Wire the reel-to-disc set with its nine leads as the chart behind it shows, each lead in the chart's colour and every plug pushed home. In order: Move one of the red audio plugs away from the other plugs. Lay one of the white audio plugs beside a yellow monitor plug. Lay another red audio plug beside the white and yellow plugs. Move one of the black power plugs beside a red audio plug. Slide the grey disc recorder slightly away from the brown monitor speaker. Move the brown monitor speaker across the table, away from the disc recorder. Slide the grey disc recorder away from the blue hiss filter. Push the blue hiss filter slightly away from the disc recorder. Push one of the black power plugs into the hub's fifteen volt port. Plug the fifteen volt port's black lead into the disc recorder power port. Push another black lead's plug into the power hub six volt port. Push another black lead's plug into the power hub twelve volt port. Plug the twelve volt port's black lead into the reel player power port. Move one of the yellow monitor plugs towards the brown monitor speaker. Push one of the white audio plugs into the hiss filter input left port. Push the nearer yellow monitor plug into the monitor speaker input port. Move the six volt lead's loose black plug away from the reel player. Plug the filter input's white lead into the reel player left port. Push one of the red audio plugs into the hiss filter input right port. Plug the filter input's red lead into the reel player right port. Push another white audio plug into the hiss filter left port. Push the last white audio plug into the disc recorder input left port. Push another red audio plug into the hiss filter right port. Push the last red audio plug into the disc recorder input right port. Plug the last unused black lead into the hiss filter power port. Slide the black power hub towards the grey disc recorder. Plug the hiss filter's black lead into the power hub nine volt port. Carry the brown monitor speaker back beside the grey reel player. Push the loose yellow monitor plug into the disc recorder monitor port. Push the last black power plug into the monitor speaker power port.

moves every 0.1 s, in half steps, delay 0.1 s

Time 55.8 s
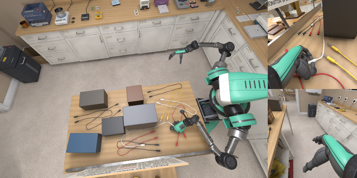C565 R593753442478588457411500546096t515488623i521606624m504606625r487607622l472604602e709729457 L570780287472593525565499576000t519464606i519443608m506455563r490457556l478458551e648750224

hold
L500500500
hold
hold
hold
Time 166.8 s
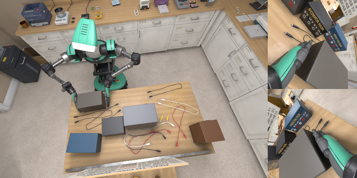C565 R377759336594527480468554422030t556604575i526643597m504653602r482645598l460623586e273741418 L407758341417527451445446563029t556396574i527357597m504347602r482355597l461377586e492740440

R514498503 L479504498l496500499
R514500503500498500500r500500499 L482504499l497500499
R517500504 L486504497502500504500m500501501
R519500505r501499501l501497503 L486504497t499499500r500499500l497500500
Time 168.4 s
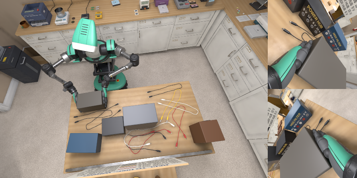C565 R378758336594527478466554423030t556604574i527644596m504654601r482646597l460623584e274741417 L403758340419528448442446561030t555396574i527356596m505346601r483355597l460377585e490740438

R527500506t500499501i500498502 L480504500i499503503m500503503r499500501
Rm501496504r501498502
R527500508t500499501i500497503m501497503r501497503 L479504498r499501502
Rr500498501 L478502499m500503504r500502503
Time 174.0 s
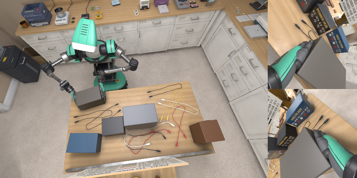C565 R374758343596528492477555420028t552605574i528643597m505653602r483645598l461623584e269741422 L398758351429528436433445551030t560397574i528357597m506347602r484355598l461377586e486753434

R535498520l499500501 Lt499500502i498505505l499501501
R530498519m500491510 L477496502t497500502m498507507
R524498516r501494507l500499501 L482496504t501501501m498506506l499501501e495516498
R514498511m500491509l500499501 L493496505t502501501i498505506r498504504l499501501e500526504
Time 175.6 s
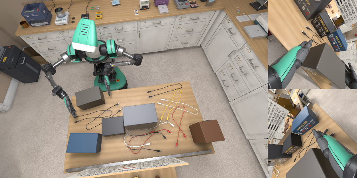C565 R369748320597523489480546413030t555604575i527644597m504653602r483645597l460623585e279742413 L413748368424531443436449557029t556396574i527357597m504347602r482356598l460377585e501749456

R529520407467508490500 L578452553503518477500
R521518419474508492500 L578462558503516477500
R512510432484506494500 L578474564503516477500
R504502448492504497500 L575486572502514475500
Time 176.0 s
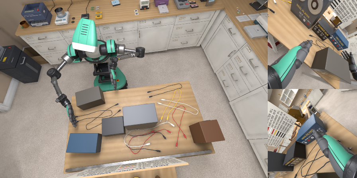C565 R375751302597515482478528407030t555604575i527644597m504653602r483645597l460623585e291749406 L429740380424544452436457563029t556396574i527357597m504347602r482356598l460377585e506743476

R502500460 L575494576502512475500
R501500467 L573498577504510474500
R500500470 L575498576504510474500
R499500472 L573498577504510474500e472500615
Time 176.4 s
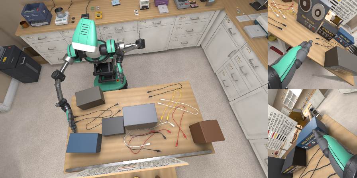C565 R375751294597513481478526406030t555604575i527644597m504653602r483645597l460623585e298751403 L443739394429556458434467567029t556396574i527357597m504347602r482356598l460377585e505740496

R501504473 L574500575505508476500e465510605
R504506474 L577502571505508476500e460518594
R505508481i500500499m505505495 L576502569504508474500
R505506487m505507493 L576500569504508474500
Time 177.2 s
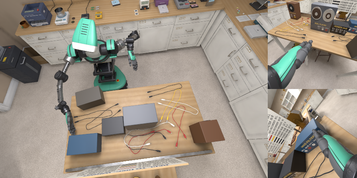C565 R375751289597514479476527407028t555604575i527643597m503650606r483645597l460623585e306751401 L475740428449580467433488573029t556396574i527357597m504347602r482356598l460377585e488748532

Rm505506492 L569504579501504482500e463554529
Rm505506492 L567506578500502485500e475568509
Rm505506492 L560506572499502487500e479560503
Rm505507491 L546504556500502491500e483540505
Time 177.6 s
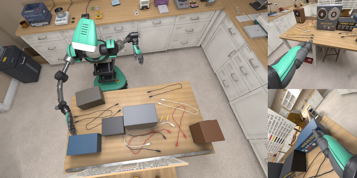C565 R375751289597513479476527407028t555604575i527643597m504651604r483645597l460623585e306751401 L489741446459585468433496575029t556396574i527357597m504347602r482356598l460377585e480759538

L532502538501500493500e491526500
Rm505507491 L516502517e501514493
Le503506497
hold
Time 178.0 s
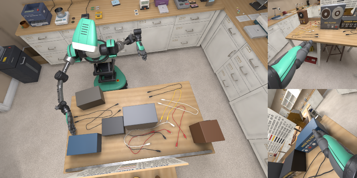C565 R375751289597513479476527407029t555604575i527643597m504652603r483645597l460623585e306751401 L497742455463587467434500575029t556396574i527357597m504347602r482356598l460377585e478766538

hold
hold
hold
hold
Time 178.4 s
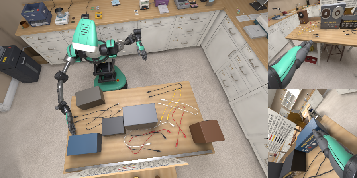C565 R375751289597513479476527407029t555604575i527643597m504652603r483645597l460623585e306751401 L497742455463587468434500575029t556396574i527357597m504347602r482356598l460377585e478766538

L500500496
hold
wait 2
R499500494
R499500487
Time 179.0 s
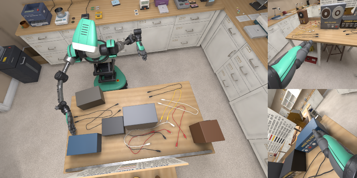C565 R375751289597513479476527407029t555604575i527643597m504652603r483645597l460623585e306751401 L497742455463587468434500575029t556396574i527357597m504347602r482356598l460377585e478766538

R500500480
R503502477 L500500496
R505502481m506507491
Rm506506493
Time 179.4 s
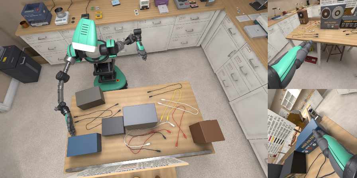C565 R375751286597513479476527407029t555604575i527643597m504653602r483645597l460623585e311750400 L496742455463587468434500575029t556396574i527357597m504347602r482356598l460377585e478766538

R501494508m506505494
R498488529
R487480554496496502500m502501499e410492524
R476476574497496503500m496497504
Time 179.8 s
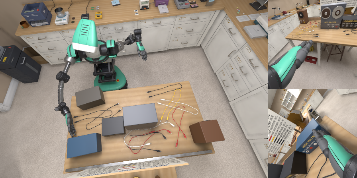C565 R375750287597514479476527407032t555604575i527643597m509659595r483645597l460623585e308750400 L497742454463587468434500575029t556396574i527357597m504347602r482356598l460377585e478766538

R462478587500498509500m495497505
R450490590499498513500m496496505
R439494590500498515500
R433494591501498517500m500498502
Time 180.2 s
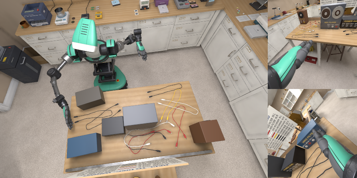C565 R366747305596520479475524406030t555604575i527643597m505655600r483645597l460623585e280745412 L497742454463587468434500575029t556396574i527357597m504347602r482356598l460377585e478765538

R432492593500500520500m500499501
R432492593500500520500e426484576
R434494592500498520500e434486579
R433494591502498519500
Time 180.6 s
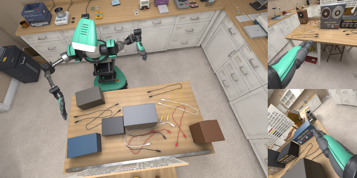C565 R353746322593531478471521407030t555604575i527643597m504653602r483645597l460623585e268742424 L497742454463587468434500575029t556396574i527357597m504347602r482356598l460377585e478765538

R433494591502500519500
R433494591502500519500
R433494591502500519500
R431494591502500519500
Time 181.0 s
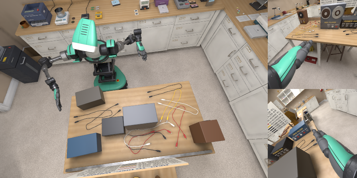C565 R339746340588543477468517407029t555604575i527643597m504653602r483645597l460623585e256742441 L497742454463587468434500575029t556396574i527357597m504347602r482356598l460377585e478765538

R431494591502500519500
R433494591502500519500
R433494591504500518500
R431494591504500518500e493520595
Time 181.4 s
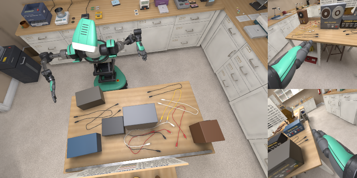C565 R324745359581554476464513408029t555604575i527643597m504653602r483645597l460623585e250744461 L497742454463587468434500575029t556396574i527357597m504347602r482356598l460377585e478765538

R431492591503502521500e501526591
R433494591503502521500
R433494591504502518500
R431494591505502517500
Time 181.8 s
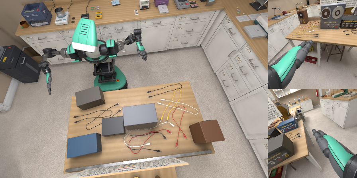C565 R310744377572565475461509409029t555604575i527643597m504653602r483645597l460623585e250748481 L497742454463587468434500575029t556396574i527357597m504347602r482356598l460377585e478765538

R431494591504502520500e523536577
R431494591504502520500
R433494591504502518500
R434494592505502517500
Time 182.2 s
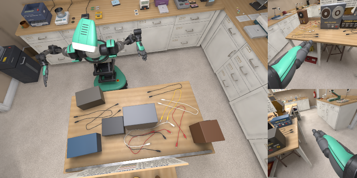C565 R295743396563574475457506410029t555604575i527643597m504653602r483645597l460623585e255755498 L497742454463587468434500575029t556396574i527357597m504347602r482356598l460377585e478766538

R434494592506502519500e532532554
R431494591506504519500e530534544
R432494589505504517500
R437496585505504517500
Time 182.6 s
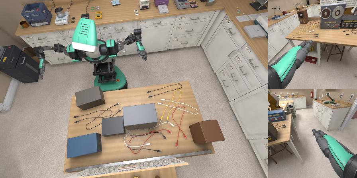C565 R281742414552582475454502411029t555604575i527643597m504653602r483645597l460623585e262762510 L497742454463587468434500575029t556396574i527357597m504347602r482356598l460377585e478765538

R451496567505502515500
R465496546
R482498523502500505500
hold
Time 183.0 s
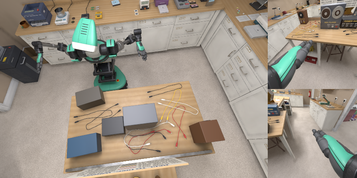C565 R270742428543587476452500412029t555604575i527643597m504653602r483645597l460623585e267765516 L497742454463587468434500575029t556396574i527357597m504347602r482356598l460377585e478765538

hold
hold
Lt503502501i499501502m500501501
Lt518519511i496509510m500523517r501508508l500502502
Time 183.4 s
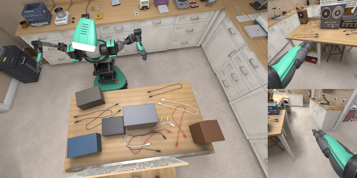C565 R269742429542588477452500412029t555604575i527643597m504653602r483645597l460623585e268765516 L497742454463587468434500575030t556396574i527357597m504347602r482356598l460377585e478765538

Lt521547530i492520518m500570521r502544522l502518514
Lt500575543i491528521m501600489r506589506l511561515
Lt457590539i493526516m502579458r507591462l518579484
Lt445571522i496519510m502538453r505556451l514559461
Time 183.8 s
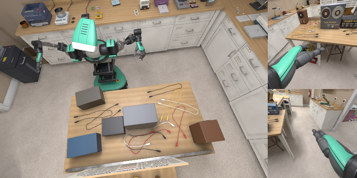C565 R269742429542588477452500412029t555604575i527643597m504653602r483645597l460623585e268765516 L497742454463587468434500575030t572454612i518380617m505438612r487427616l467420604e478765538

Lm501508475l511522464
Lt482519497l505502486
Lt489508497r500500494l502500494
Rt503498501i499499502m500499501 Lt493504499m500500499l501500496
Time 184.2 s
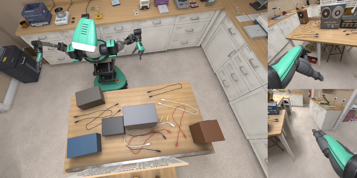C565 R269742429542588477452500412029t555604575i527643597m504653602r483645597l460623585e268765516 L497742454463587468434500575069t521510624i515396624m506456575r490460571l479461563e478765538

Rt518482511i496491511m499482514r500491508l500499502
Rt522453529i492477520m499429521r502455523l501484513 Ll500500499
Rt501425544i491468523m501399489r505411506l510441516
Rt458410540i493472516m503417460r507409462l518421486
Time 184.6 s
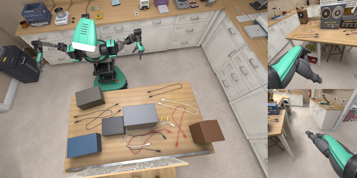C565 R269742429542588477452500412026t576575594i520627613m503605625r484616616l461612594e268765516 L497742454463587468434500575071t515512623i515396624m506456574r490460567l479461560e478765538

Rt441428522m503462457r506444451l515439462
Rt455456504
Rm500498493l505498483
Rt492493498m500500495r500500494l502500494
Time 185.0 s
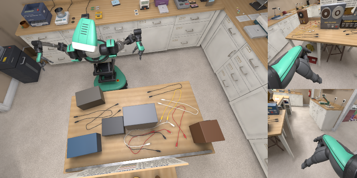C565 R269742429542588477452500412068t520491624i515606624m506544579r490540572l478539564e268765516 L497742454463587468434500575071t515512623i515396624m506456574r490460567l479461560e478765538

Rm500500496l501500497
Rl500500498
hold
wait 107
R513492490499496498500t500503501i500497501
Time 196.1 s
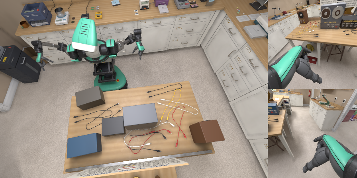C565 R269742429542588477452500412072t515487623i515605624m506544575r490540567l479539560e268765516 L497742454463587468434500575071t515512623i515396624m506456574r490460567l479461560e478765538

R530482478498492496500t500509502i500492502
R551470462498486496500t500511501i500489501e467478464
R567460449498482495500t500511500i500488499e455466443
R577456442498478495500t500509498i500489494
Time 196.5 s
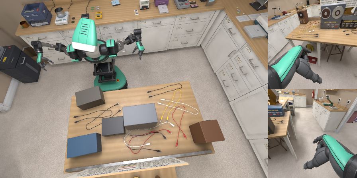C565 R277737424545587479459500409057t515497625i515595626m506544575r490540567l479539560e264762512 L497742454463587468434500575071t515512623i515396624m506456574r490460567l479461560e478765538

R583454440498478495500t500509493i500488486
R587454444499484498500t500512485i500488484
R589458450502490504500t500511485i501490489
R593460453503496512500t501510489i502490495e469440374
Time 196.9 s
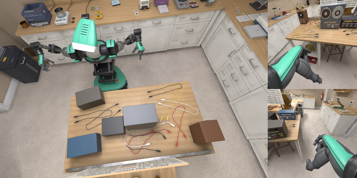C565 R294728412549586485471500404034t516512614i516578610m506544575r490540567l479539560e254752497 L496742454463587468434500575071t515512623i515396624m506456574r490460567l479461560e478766538

R596464456505502517500t501511495i500498499e479444332
R597466457507504521500t501508498i500496500
R592468460507504521500t501507498i501494498m500500499r500501498l500500499
R573474468506502515500t500498500i500498500r500501500l500500499
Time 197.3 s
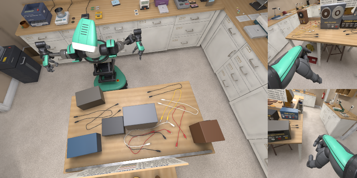C565 R313721403537592489470501405019t517523606i517572608m506544575r490540566l479539560e250740464 L496742454464587468434500575071t515512623i515396624m506456574r490460567l479461560e478765538

R552480479504502509500t500499500i500499500l501500500
R525490493501502506500t499500500i500497500r499500500l500500501
R508498499t501511496i502488495m500500498r500500497l500500498
R500500500t500502500i500499500m500500501r500499500l499500500
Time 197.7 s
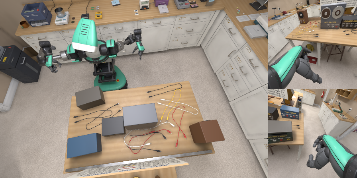C565 R322717400530595490468500405013t517526605i518565606m506544573r490540565l479539559e258733441 L497742454463587468434500575071t515512623i515396624m506456574r490460567l479461560e478765538

Rt500498501i499505502m500500501r500500501l500500501
hold
hold
Ri500501500
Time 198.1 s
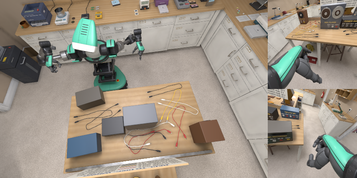C565 R322717399530595490468500405017t517524606i517569608m506544574r490540566l478539560e258733441 L497742454463587468434500575071t515512623i515396624m506456574r490460567l479461560e478765538

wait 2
B502502500
B509510500
B518521500
B527532500
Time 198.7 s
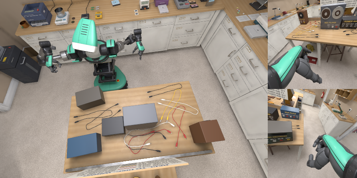C565 R323717399531595490468500405018t517524606i517569608m506544574r490540566l478539560e259733440 L497741454464587468434500575071t515512623i515396624m506456574r490460567l479461560e480765537

B533539500
B538544500
B539546500
B538545500
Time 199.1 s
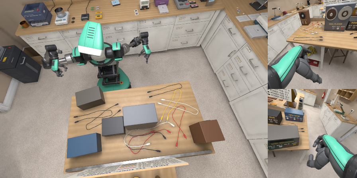C565 R341717387530595490468500405018t517524606i517569608m506544574r490540566l478539560e276733428 L515742442463587468434500575071t515512623i515396624m506456574r490460567l479461560e496766526

B534540500
B528532500
B519522500
B509511500
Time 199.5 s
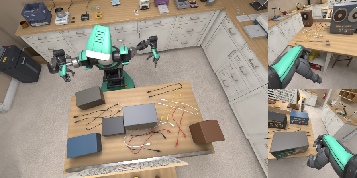C565 R361717373530595490468500405018t517524606i517569608m506544574r490540566l478539560e296733414 L535742428463587468434499575071t515512623i515396624m506456574r490460567l479461560e517765512

hold
hold
hold
hold
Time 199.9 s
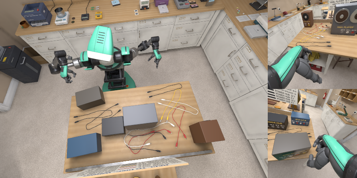C565 R361717373530595490468500405018t517524606i517569608m506544574r490540566l478539560e297733414 L536741428463587468434500575071t515512623i515396624m506456574r490460567l479461560e518765511

hold
hold
hold
hold
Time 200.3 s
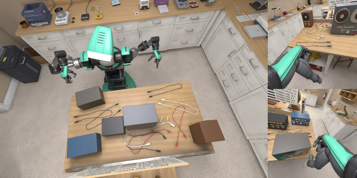C565 R362717373530595490468500405018t517524606i517569608m506544574r490540566l478539560e297733414 L536742427463587468434500575071t515512623i515396624m506456574r490460567l479461560e518765511

hold
hold
R515498495500504500500e506488493
R534496487501508502500e515472480
R562492477501514502500e533446466
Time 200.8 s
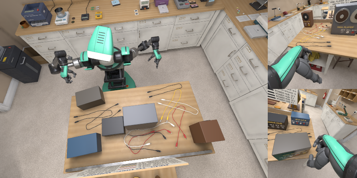C565 R363717372530595490467500406018t517524606i517569608m506544574r490540566l478539560e298732414 L536742428463587468434500575071t515512623i515396624m506456574r490460567l479461560e518766511

R584490468501518502500e548432455
R596488465501520502500e564420452
R599490463503522501500e576420454
R599490463503522501500e584424459
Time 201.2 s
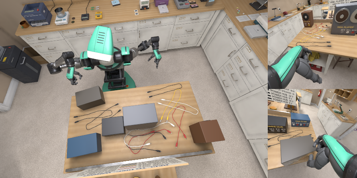C565 R378716366527595487456500410018t517524606i517569608m506544574r490540566l478539560e307719405 L536742427464587468434500575071t515512623i515396624m506456574r490460567l479461560e518765511

R599492463501522502500e591432462
R597496462501518502500e589444468
R590508461500510500500e578454479
R577530456500496500500e553480481
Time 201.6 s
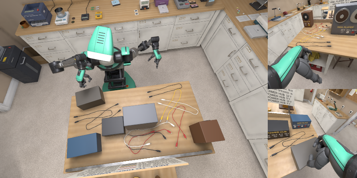C565 R399714358523596485443501418018t517524606i517569608m506544574r490540566l478539560e326704397 L536742427464587468434500575071t515512623i515396624m506456574r490460567l479461560e518766511

R564550452499482498500e530508474
R557566446498474496500e514528468
R555574445498470496500
R554576448498468496500
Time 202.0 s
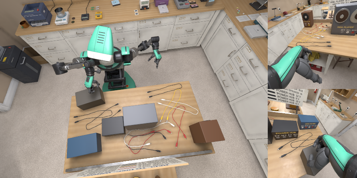C565 R413723349524596488450501413018t517524606i517569608m506544574r490540566l478539560e335703392 L536742428463587468434500575071t515512623i515396624m506456574r490460567l479461560e517765512

R554576448498466496500
R553576446498466496500
R553576446499466498500
R553576446499468498500
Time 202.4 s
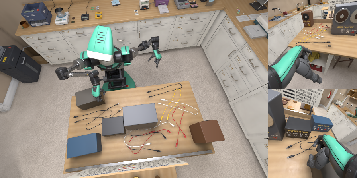C565 R427741336528596494474502403018t517524606i517569608m506544574r490540566l478539560e339714383 L536742428463587468434500575071t515512623i515396624m506456574r490460567l479461560e517765512

R554576448498468496500
R553576446498468496500
R553574446498468496500
R550572454498470496500
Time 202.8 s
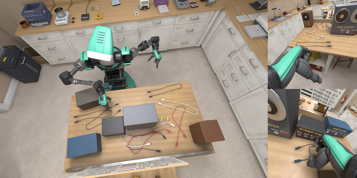C565 R437755327529596501494502400018t517524606i517569608m506544574r490540566l478539560e343722378 L536742428463587468434500575071t515512623i515396624m506456574r490460567l479461560e517765512

R545566463498476496500
R532550477499484498500
R519532489e513514494
R507514497e502502499
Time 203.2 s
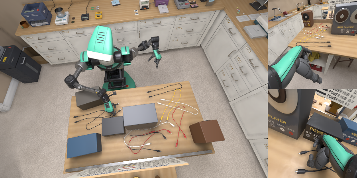C565 R446768320530595506511503401018t517524606i517569608m506544574r490540566l478539560e350730374 L536742427463587468434500575071t515512623i515396624m506456574r490460567l479461560e517765512

hold
hold
hold
R500500500
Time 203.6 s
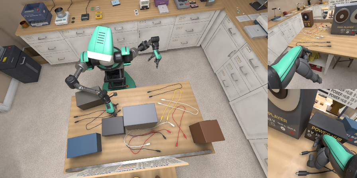C565 R447770319530595506512502401018t517524606i517569608m506544574r490540566l478539560e351731374 L536742428463587468434500575071t515512623i515396624m506456574r490460567l479461560e518766511

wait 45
R501502502
R503504503
R503508503500498500500
R504510505
